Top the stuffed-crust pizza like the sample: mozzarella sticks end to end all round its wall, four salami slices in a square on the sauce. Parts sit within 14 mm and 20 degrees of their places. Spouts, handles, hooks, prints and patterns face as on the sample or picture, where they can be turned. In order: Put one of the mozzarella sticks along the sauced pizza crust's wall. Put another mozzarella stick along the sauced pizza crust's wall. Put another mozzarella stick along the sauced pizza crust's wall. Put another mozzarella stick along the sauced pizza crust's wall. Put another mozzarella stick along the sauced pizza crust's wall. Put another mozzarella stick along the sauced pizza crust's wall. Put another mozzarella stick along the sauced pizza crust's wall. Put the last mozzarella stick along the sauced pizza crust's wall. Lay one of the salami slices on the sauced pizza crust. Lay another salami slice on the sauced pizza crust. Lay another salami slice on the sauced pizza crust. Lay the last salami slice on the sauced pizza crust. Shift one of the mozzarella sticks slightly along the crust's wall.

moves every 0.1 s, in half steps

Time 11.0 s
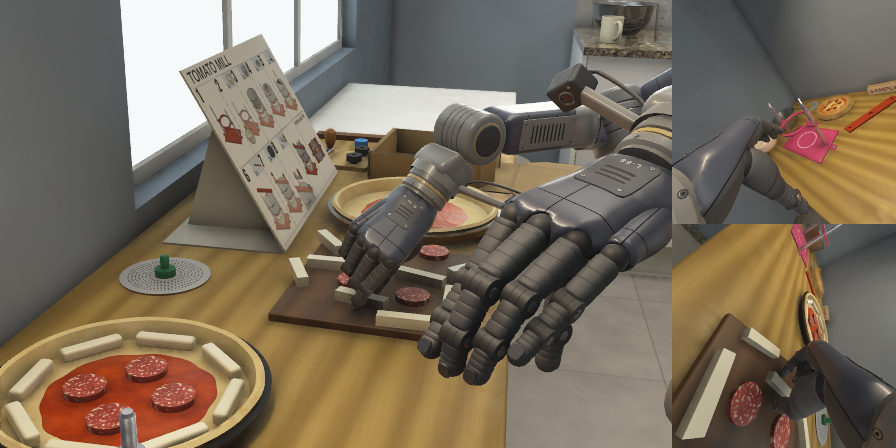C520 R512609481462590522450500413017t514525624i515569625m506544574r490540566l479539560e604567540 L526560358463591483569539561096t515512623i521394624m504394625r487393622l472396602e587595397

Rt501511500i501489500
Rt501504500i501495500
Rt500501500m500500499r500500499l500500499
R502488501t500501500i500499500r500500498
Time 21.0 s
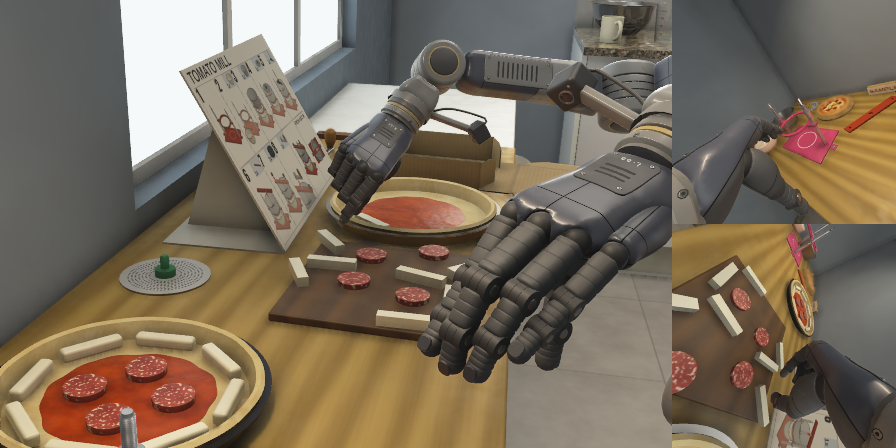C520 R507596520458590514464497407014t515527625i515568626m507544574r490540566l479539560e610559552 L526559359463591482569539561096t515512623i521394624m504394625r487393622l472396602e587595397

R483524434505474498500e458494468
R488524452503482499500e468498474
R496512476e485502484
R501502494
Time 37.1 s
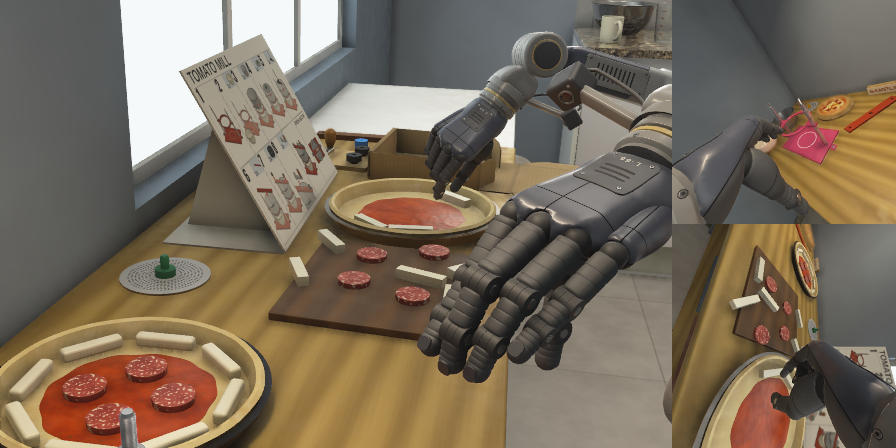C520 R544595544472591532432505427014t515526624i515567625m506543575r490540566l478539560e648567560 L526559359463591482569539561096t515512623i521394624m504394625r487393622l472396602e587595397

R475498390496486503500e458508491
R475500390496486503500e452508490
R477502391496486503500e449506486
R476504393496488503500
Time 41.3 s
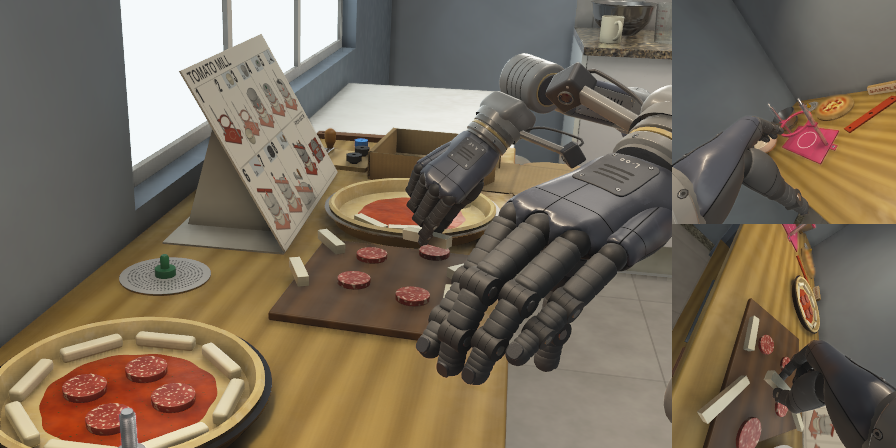C520 R535596507469591528434501424003t515534625i516561626m506543573r490540564l479539558e628572553 L526560359463591483569539561096t515512623i521394624m504394625r487393622l472396602e587595397

R529486574503536499500e534502512
R526494570503536499500
R523498567502536496500
R524500565502536496500
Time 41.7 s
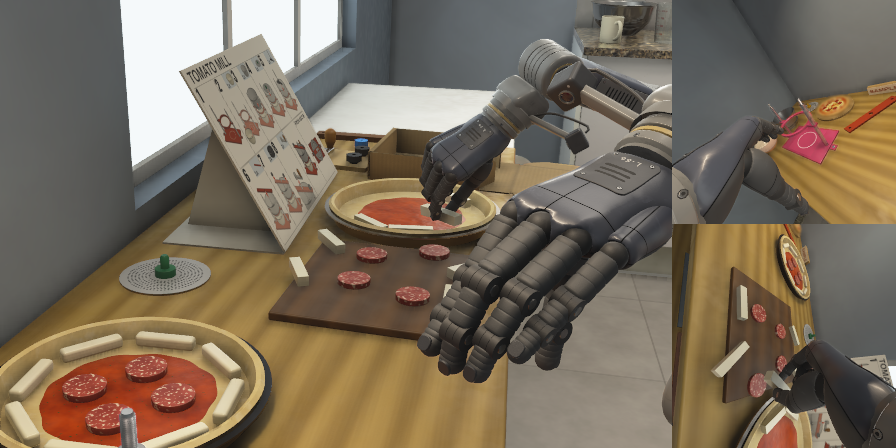C520 R540595521478591535419502442003t515534625i516561626m506543573r490540564l479539558e636573554 L526559359463591483569539561096t515512623i521394624m504394625r487393622l472396602e587595397

R525500563504536497500
R524498560502536496500
R523498562501536498500
R522500564501536498500e514498502
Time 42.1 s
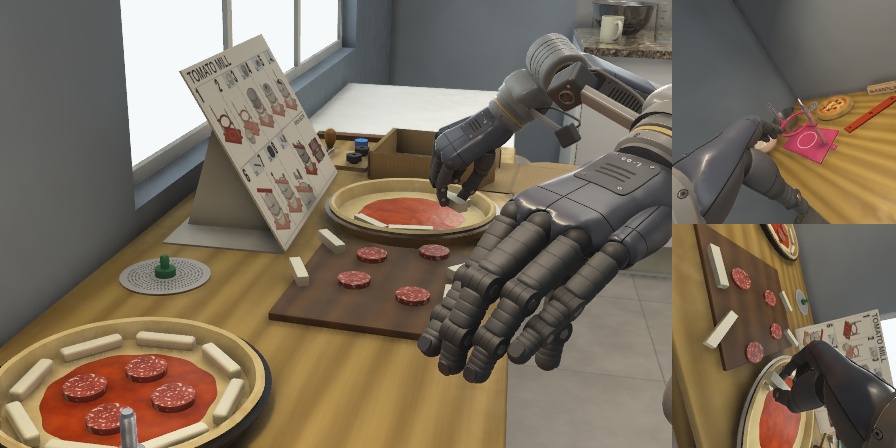C520 R546595537492591540405505470003t515534625i516561626m506543573r490540564l479539558e641575554 L526559359463591483569539561096t515512623i521394624m504394625r487393622l472396602e587595397

R523502567502536496500
R526504570502536496500
R529508574501536498500
R531514579499536497500
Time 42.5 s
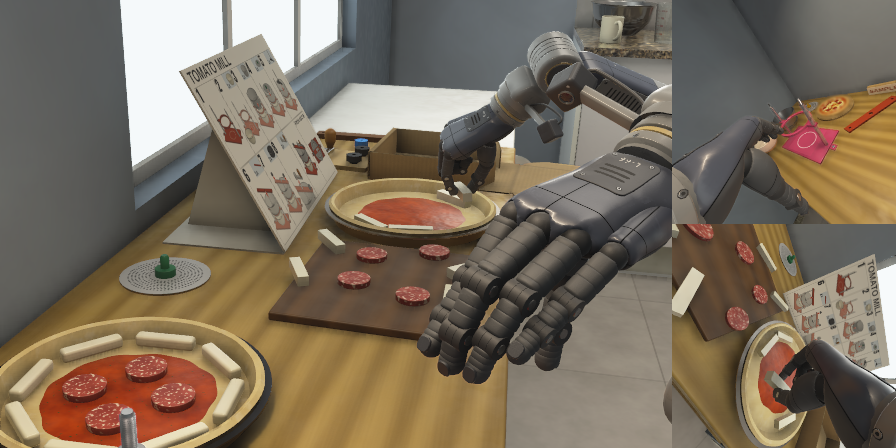C520 R552596553505591541400507497003t515534625i516561626m506543573r490540564l479539558e644575554 L526559359463591483569539561096t515512623i521394624m504394625r487393622l472396602e587595397

R529520574499530497500e518502500
R522522560501522498500e518500500
R515516538503512499500
R506508514
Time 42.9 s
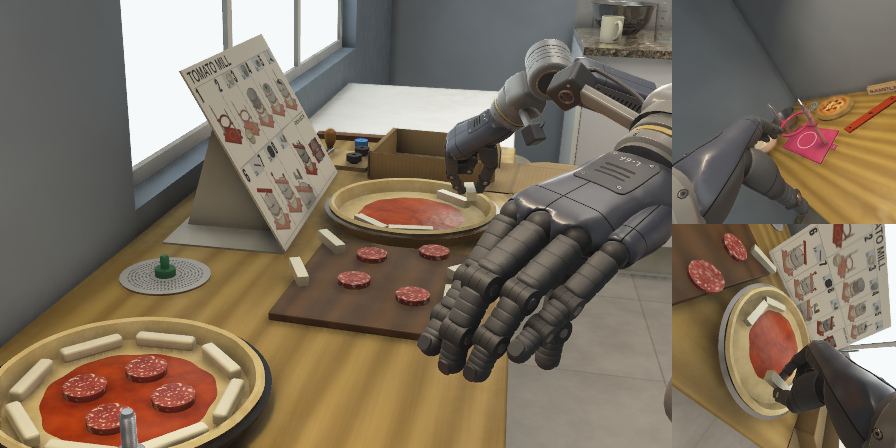C520 R557600566514591539401509514003t515534625i516561626m506543573r490540564l479539558e649576553 L526559359463591483569539561096t515512623i521394624m504394625r487393622l472396602e587595397

hold
R502498496500500500500
hold
R504512497
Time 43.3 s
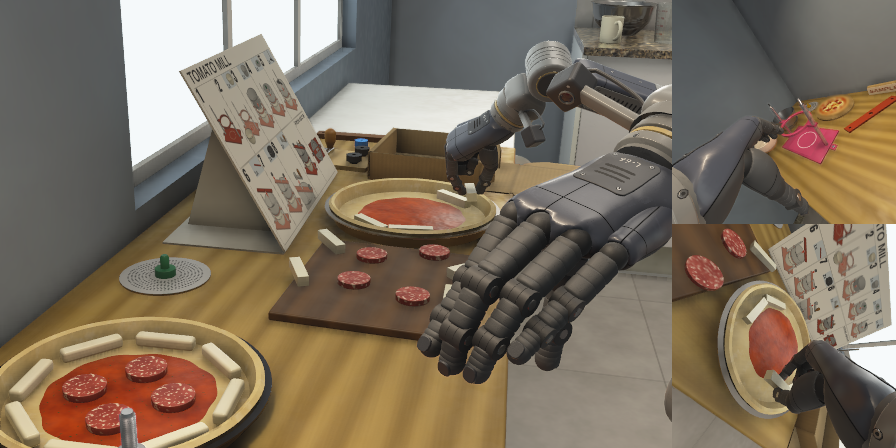C520 R557601566514591539401509515003t515534625i516561626m506543573r490540564l479539558e649576553 L526559359463591483569539561096t515512623i521394624m504394625r487393622l472396602e587595397

R509534495
R512544494
R506536496
R504520497
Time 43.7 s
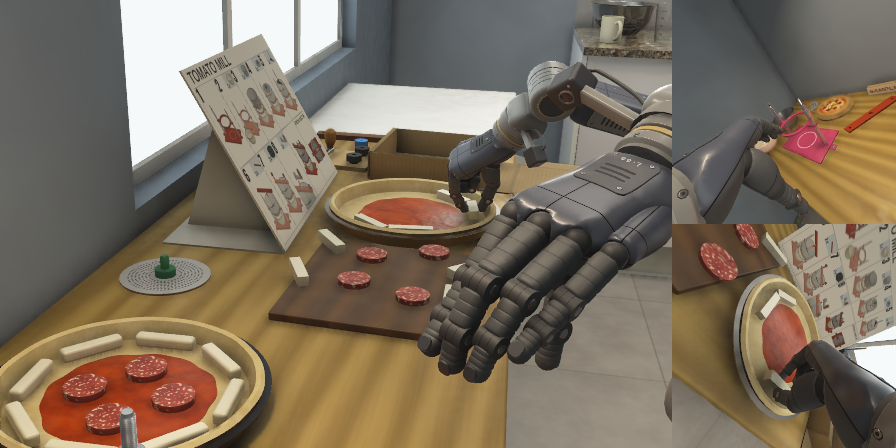C520 R558608566514591539401509515003t515534625i516561626m506543573r490540564l479539558e652580549 L526559359463591483569539561096t515512623i521394624m504394625r487393622l472396602e587595397

R503508499
hold
hold
R498500499i500498499
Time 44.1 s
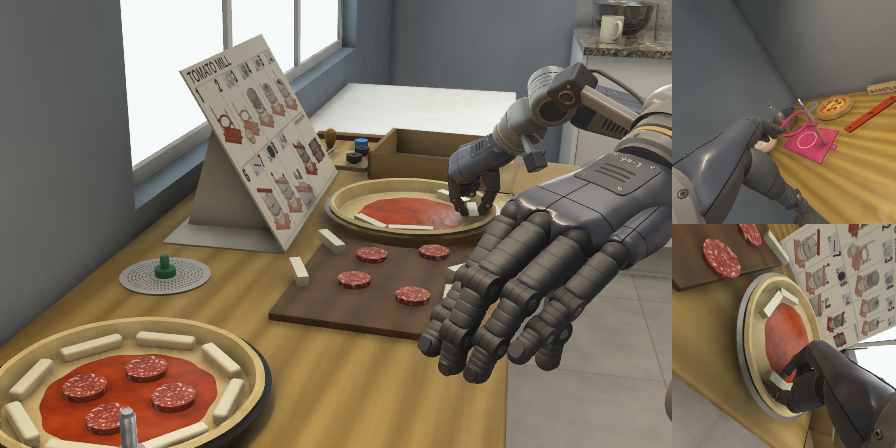C520 R559609566514591539401508515003t515534625i516561626m506543573r490540564l479539558e652581548 L526559359463591483569539561096t515512623i521394624m504394625r487393622l472396602e587595397

R496500500t501499500i500501500m500500501r500500501l500500501
Rt500496500i499504500r500500502
Rt500495499i499505500m500500502l500500502
Rt500496499i499506500l500500501
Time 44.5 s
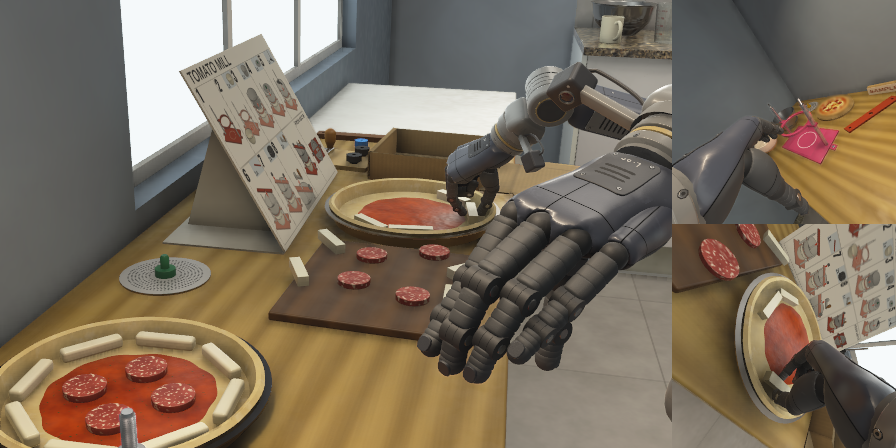C520 R558609566514591539401509515007t515531625i515562625m506543574r490540566l479539559e651580549 L526559359463591483569539561096t515512623i521394624m504394625r487393622l472396602e587595397

Ri499505500
R503494499t500497500i499506500
R501474498i499506500
R497452496500498500500i500502500
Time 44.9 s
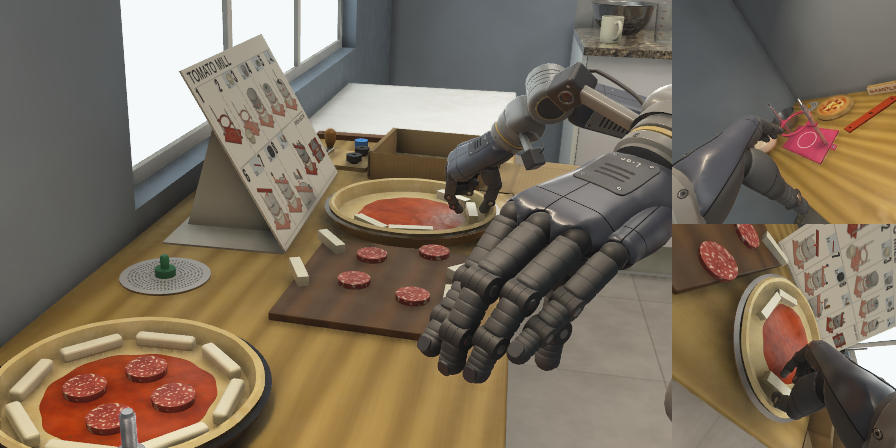C520 R558607566514591539401509514014t515527624i515568625m506543575r490540566l479539560e651580549 L526559359463591483569539561096t515512623i521394624m504394625r487393622l472396602e587595397

R479440483500494500500i500499500e467470531
R456440468502488501500e449464533
R436456454503482504500e436468522
R422476445501478503500
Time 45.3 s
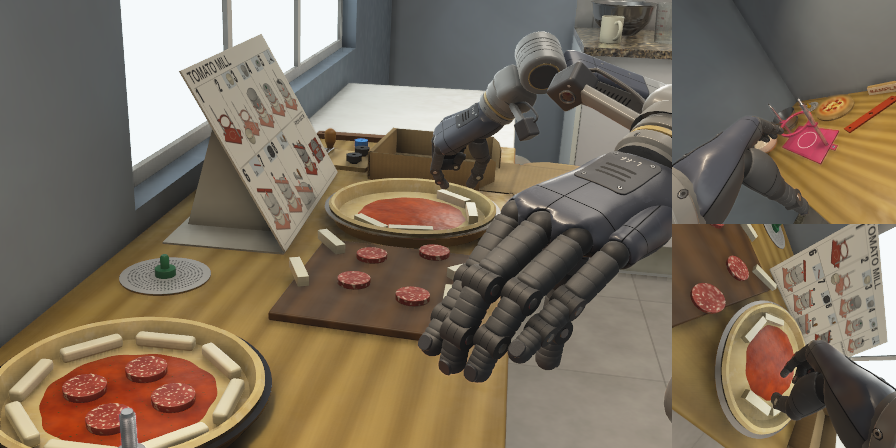C520 R551597561510591541401508508014t515526624i515568625m506543575r490540566l479539560e641573555 L526559359463591482569539561096t515512623i521394624m504394625r487393622l472396602e587595397

R419490443503476504500
R419496443502476505500
R421498442501474507500
R421500442501472507500e442478492
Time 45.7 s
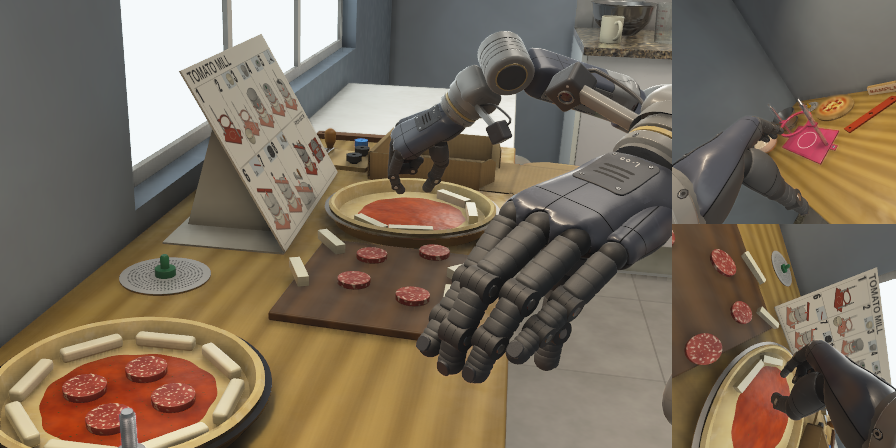C520 R532595549501590543401505490014t515526624i515567625m506543575r490540566l479539560e626569554 L526559359463591482569539561096t515512623i521394624m504394625r487393622l472396602e587595397

R420502444501474507500
R420506444500476504500
R421514447500478504500
R427520449500480504500
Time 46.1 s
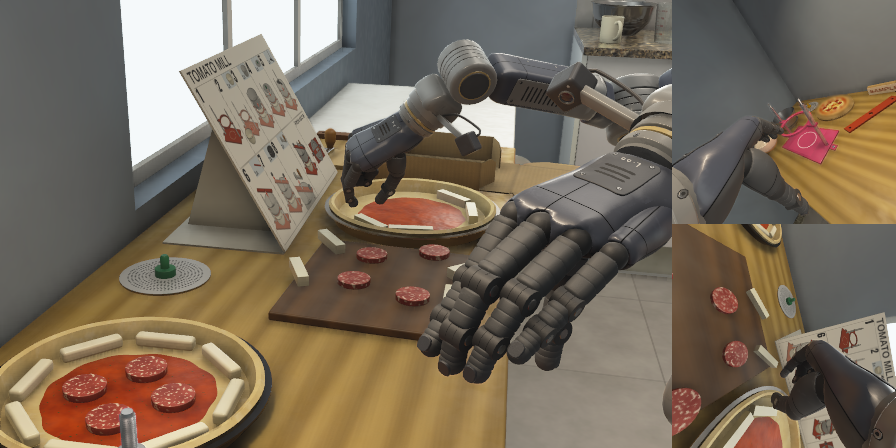C520 R514596536490590542404502471014t515526624i515567625m506543575r490540566l479539560e613564550 L526559359463591482569539561096t515512623i521394624m504394625r487393622l472396602e587595397

R444524460500486504500
R462522473500492504500
R481512489
hold
